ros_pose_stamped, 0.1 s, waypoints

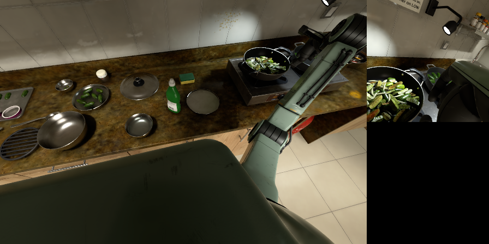R 653 493 1144, 1 29 -96, 79 58 19, 16, tips 22 32 128, 23 81 131, 8 52 89, -13 49 79. Base. Head 76 58. Camera 47 67 1526, 13 51 -85, 97 -24 0
pose: {position: {x: 0.6533, y: 0.4928, z: 1.1437}, orientation: {x: -0.439, y: -0.886, z: -0.136, w: 0.060}}
gripper: {position: 0.0158}
thumb: {thumb_x: 0.0219, thumb_y: 0.0317, thumb_z: 0.1284}
index: {index_x: 0.0228, index_y: 0.0807, index_z: 0.1310}
middle: {middle_x: 0.0083, middle_y: 0.0525, middle_z: 0.0893}
ring: {ring_x: -0.0134, ring_y: 0.0486, ring_z: 0.0793}
base: {forward: 0.0000, left: 0.0000, turn_left: 0.000}
head: {pan: 1.328, tilt: 1.012}

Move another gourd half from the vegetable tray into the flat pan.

pose: {position: {x: 0.6531, y: 0.4928, z: 1.1438}, orientation: {x: -0.439, y: -0.886, z: -0.136, w: 0.060}}
gripper: {position: 0.0156}
thumb: {thumb_x: 0.0218, thumb_y: 0.0319, thumb_z: 0.1284}
index: {index_x: 0.0231, index_y: 0.0804, index_z: 0.1309}
middle: {middle_x: 0.0083, middle_y: 0.0529, middle_z: 0.0890}
ring: {ring_x: -0.0134, ring_y: 0.0486, ring_z: 0.0794}
base: {forward: -0.0583, left: 0.0001, turn_left: -0.004}
head: {pan: 1.323, tilt: 1.002}
